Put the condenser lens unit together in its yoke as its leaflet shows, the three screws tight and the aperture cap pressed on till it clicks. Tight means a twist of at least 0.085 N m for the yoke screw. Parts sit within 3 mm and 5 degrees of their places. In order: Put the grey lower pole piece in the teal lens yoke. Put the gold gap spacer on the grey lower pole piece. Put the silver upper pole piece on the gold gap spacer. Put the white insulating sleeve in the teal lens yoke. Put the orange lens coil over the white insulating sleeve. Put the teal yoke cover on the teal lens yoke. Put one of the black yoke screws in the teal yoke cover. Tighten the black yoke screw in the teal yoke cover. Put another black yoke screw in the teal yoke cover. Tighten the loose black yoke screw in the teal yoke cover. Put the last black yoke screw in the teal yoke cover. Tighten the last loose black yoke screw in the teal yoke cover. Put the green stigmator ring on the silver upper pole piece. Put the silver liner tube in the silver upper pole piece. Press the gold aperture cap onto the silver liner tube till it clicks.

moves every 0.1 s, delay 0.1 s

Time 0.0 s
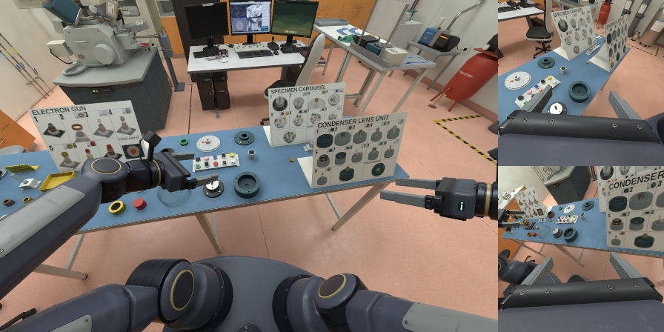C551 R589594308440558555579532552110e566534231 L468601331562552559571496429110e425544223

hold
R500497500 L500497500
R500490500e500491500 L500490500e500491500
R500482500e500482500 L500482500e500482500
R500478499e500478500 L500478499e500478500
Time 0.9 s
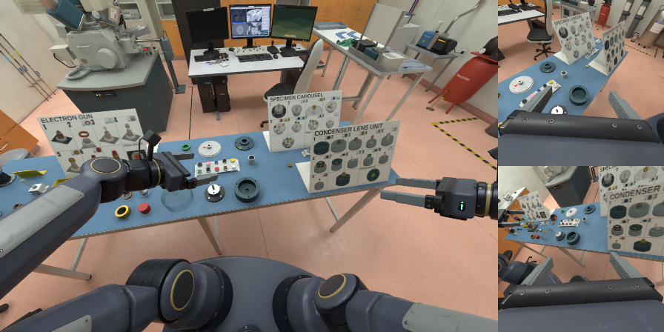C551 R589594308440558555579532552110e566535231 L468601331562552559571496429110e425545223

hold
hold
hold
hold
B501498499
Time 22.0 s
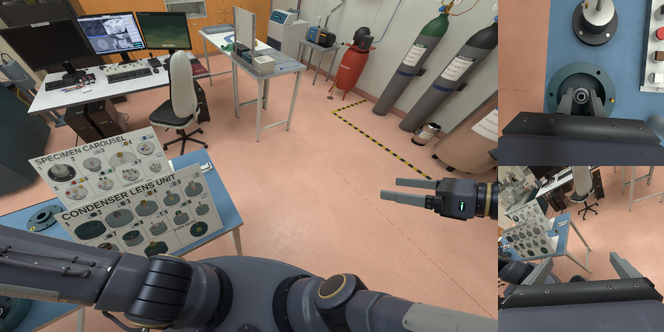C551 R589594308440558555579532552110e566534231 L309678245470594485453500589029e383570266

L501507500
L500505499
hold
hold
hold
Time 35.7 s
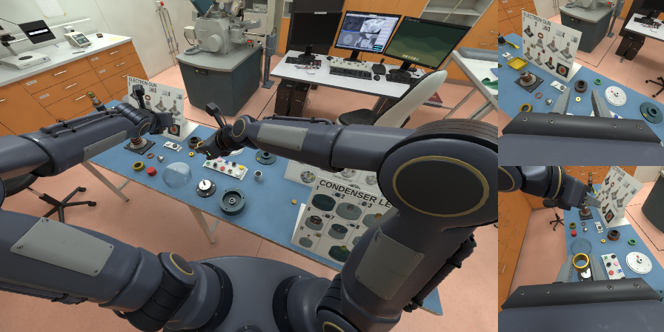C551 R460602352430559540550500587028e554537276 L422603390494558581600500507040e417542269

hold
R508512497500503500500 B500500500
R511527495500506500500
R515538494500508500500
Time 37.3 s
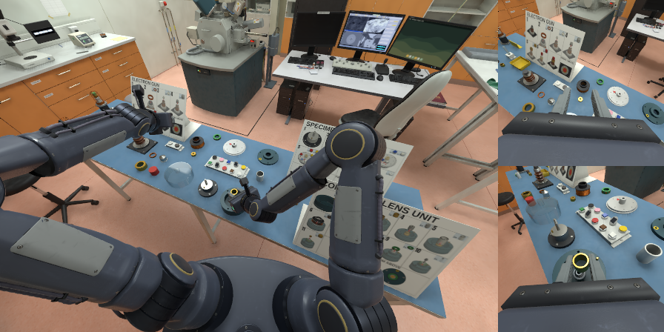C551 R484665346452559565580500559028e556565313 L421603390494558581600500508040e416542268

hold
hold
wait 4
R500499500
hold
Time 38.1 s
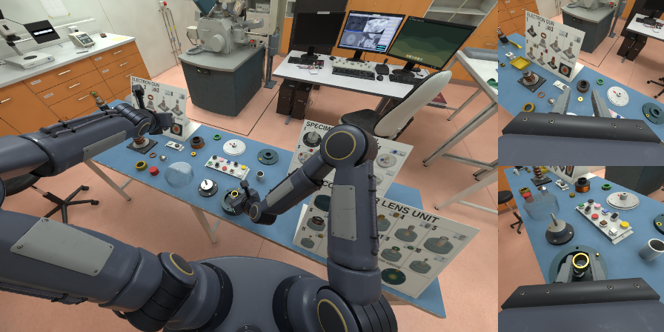C551 R484668346452559565580500559028e556569316 L421603390494558581600500508040e416542268

hold
hold
R498501495
R496501491
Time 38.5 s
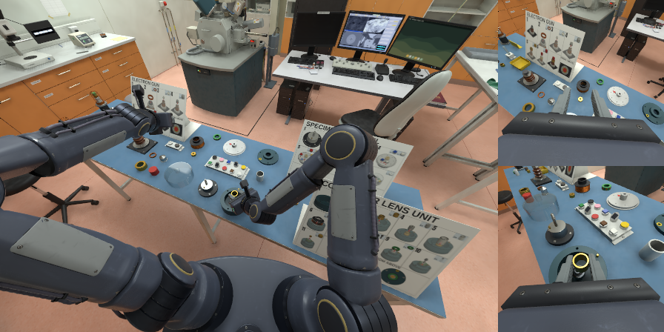C551 R484668346452559565580500559028e555569316 L421603390494558581600500508040e416542268

R497500493
hold
R501500499
hold
hold
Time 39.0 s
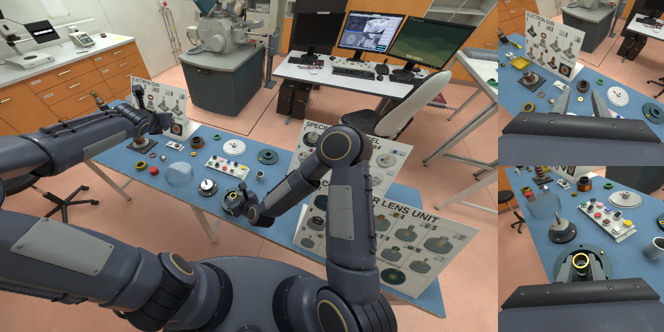C551 R482668344452559565580500559028e554569316 L421603390494558581600500508040e416542268

hold
R501500499
R500502499
R500504499
R501504499
R501504499
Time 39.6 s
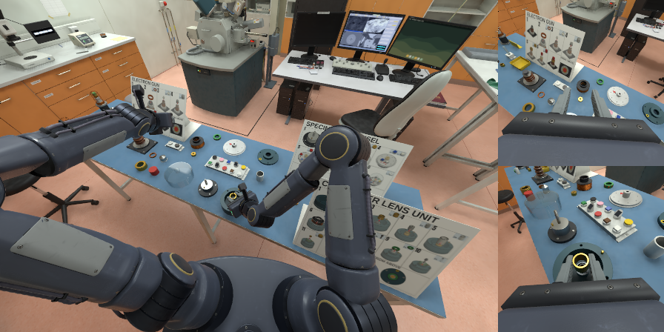C551 R482670344452559565580500559028e553571317 L421603390494558581600500508040e416542268

R501504499
R500504499
R500504499
R501504499
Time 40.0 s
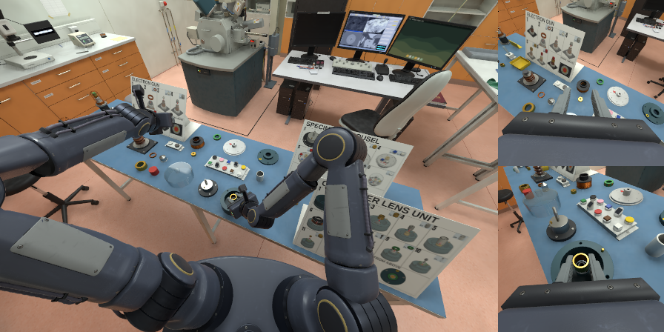C551 R482672344452559565580500559028e553573319 L421603390494558581600500508040e416542268

R501505499
R500504500
R501499499
hold
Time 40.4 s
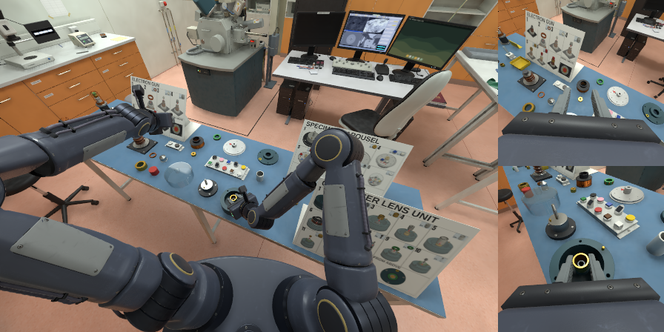C551 R482673344452559565580500559028e553574320 L421603390494558581600500508040e415542269

hold
R500499499
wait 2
R500499499500500500514
R500499499501500500512
hold
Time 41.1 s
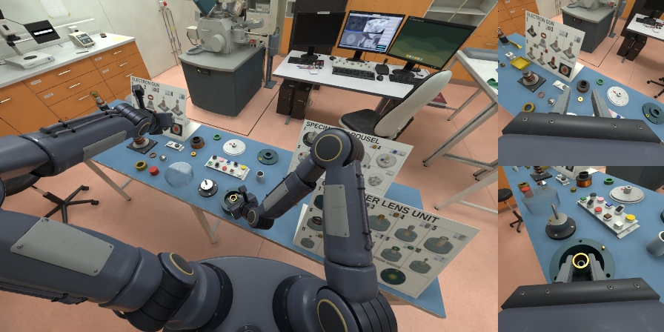C551 R482673344452559565580500559028e553574319 L421603390494558581600500508040e415542268

hold
hold
hold
hold
R501492499
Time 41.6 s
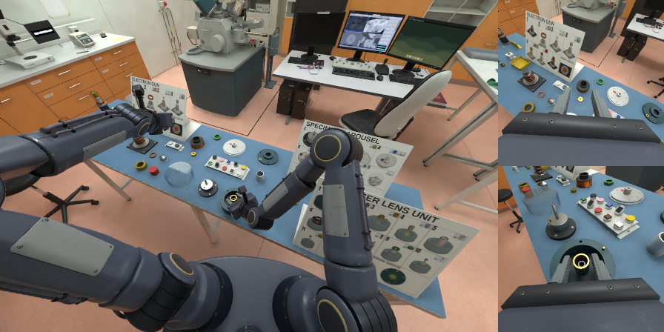C551 R482673344452558565580500559040e552574320 L421603390494558581600500508040e416542268

R501481499
R502472500
R504467501 L501499498500500500508
R513467507500502500500 L510502496500503500500
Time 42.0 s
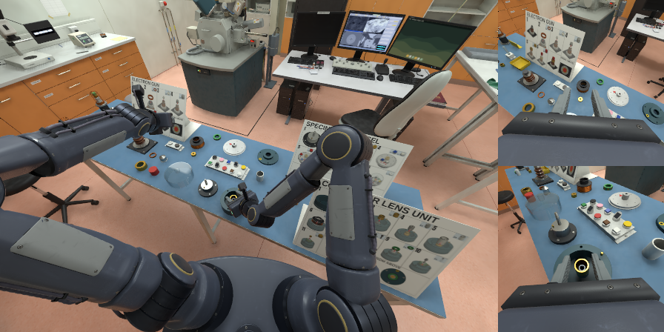C551 R483666344452558565581500559040e555568315 L421603390494558581600500508040e416542268

R525469514500506500500 L525506494500507500500
R535473520500508500500 L539510491500511500500
R541475525500509500500e524478473 L549513489500514500500
R543477526500510500500e522481473 L552514488500515500500
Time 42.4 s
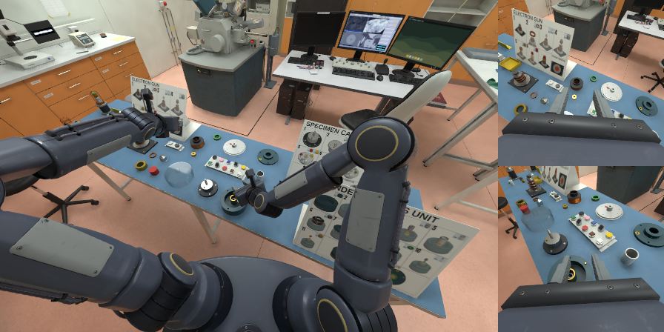C551 R492653350457559569585500553040e564556305 L430606388502558582600500498048e416541268

R543477526500510500500e520484474 L553515487500516500500
R542477525501509500500e517486475 L552515487500515500500
R542477525501509500500 L552515487499515500500
R543477525500510500500 L553516486499516500500
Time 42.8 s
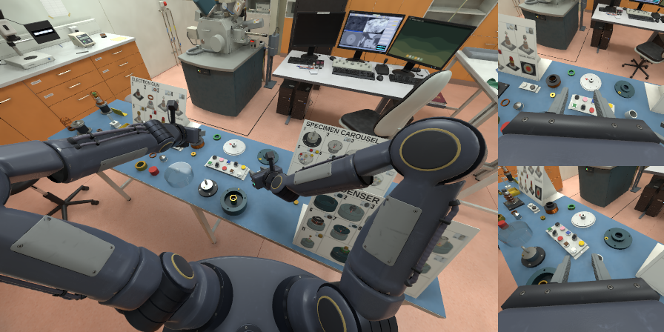C551 R510643362467558574591500541040e573548293 L453612383520558579597500475048e416542271

R544477524500510500500 L552516486500516500500
R544477520501510500500 L552516486500515500500
R546477517501510500500 L553516486500515500500
R548477514500510500500 L551516486500515500500e494515532
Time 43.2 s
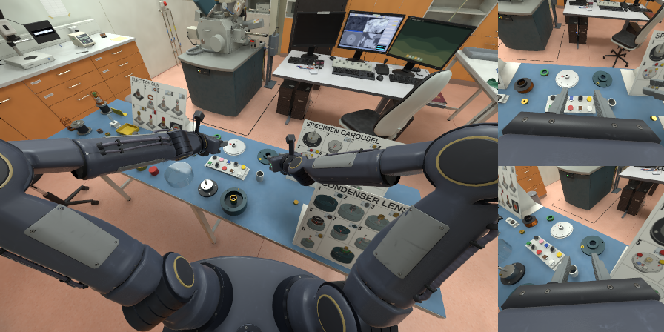C551 R529633372478558579596500527040e577544283 L476619377538559572588500453048e416544280

R549478511500510500500 L551515486500515500500e494519535
R548479506501510500500 L550514486500516500500e499519536
R550479503501510500500 L551515486500516500500e504519537
R551480499500510500500 L551515485500515500500e510520537
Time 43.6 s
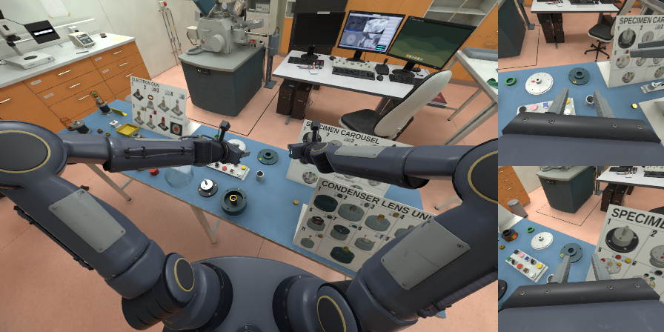C551 R550624378490558581599500512040e578540273 L498627372553559561575501434048e414551294

R552480496500510500500 L552515485499515500500e515519536
R549482493500509500500 L549514485500515500500e520516533
R547484491500509500500 L546514486500515500500e524513528
R546484491501509499500e481494491 L544514486500514500500e528511525
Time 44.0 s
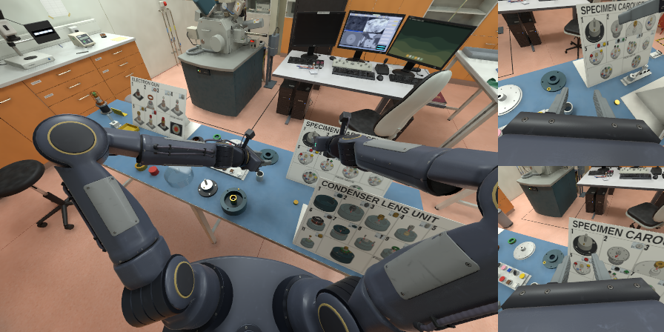C551 R572616376501558582600501498040e574536265 L520633366565559547559500419048e420559309

R545485491500509499500e485496494 L542513487500513500500e533506520
R545485491500509500500e488497497 L542513487500513500500e547492509
R541486491500508500500 L539512488500512500500e560481497
R538487491500507499500 L536509488500511500500e558484494
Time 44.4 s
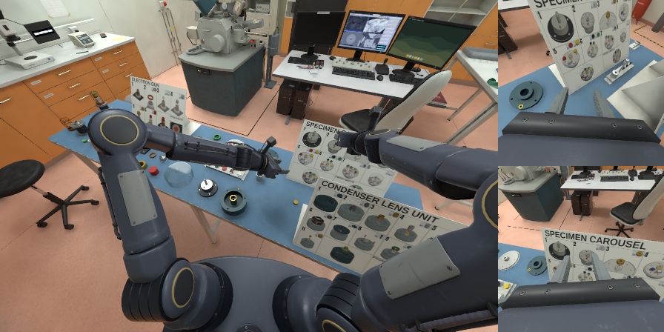C551 R592609373512557581599501485040e567534261 L539640360573560533541500409048e436560318

R536487492500507499500 L534509488500511500500e548495498
R534487493500507500500 L539512487500512500500e546504503
R530489494500506500500 L546515486500514501500e549511505
R518493496 L549515485500515501500e550515504
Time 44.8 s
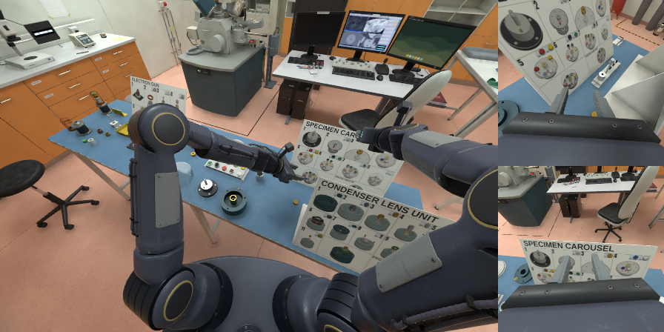C551 R607604370520557579597500475040e564534261 L556645356578560519524500403048e459557317

L549515484500515500500e549519503
L547514484500515500500
L545516486500515500500
L539521488500513500500
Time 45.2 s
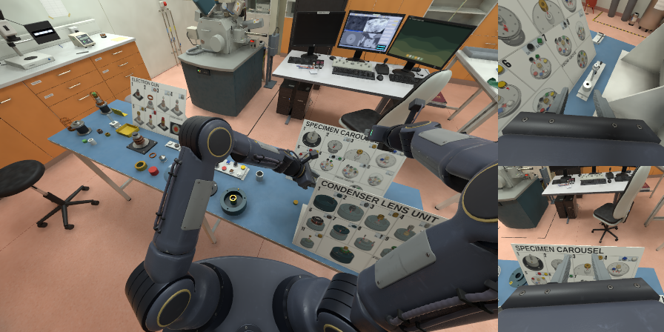C551 R612602369522557579596500473040e564534262 L578652349579561500500500400048e481565318

L530526490500510500500
L517527493500506499500
L505523497
L499512500
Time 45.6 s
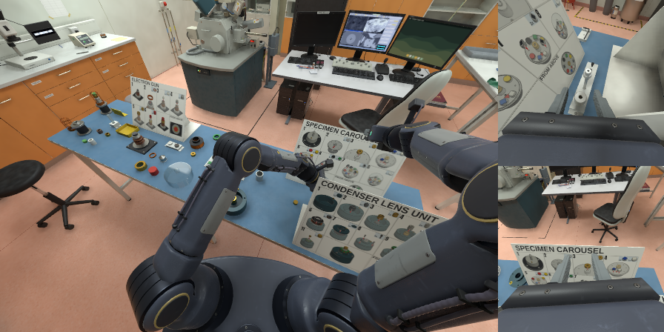C551 R612602369522557579596500473040e563534262 L591663345578561487484499401048e494578319

L499503500
hold
L499499499
hold
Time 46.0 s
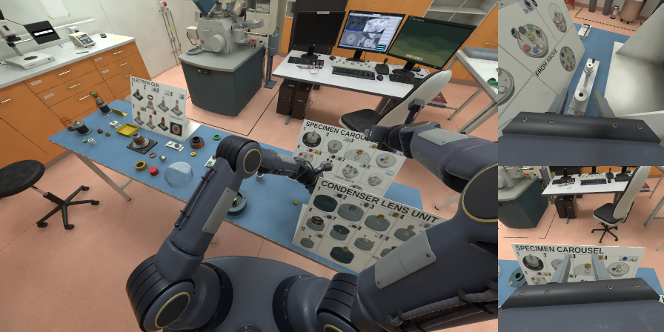C551 R612602369522557579596500473040e563534262 L592667345579561487485500401048e494580321

hold
R497499498 L498499500
L497499500
R497498499
R498498499
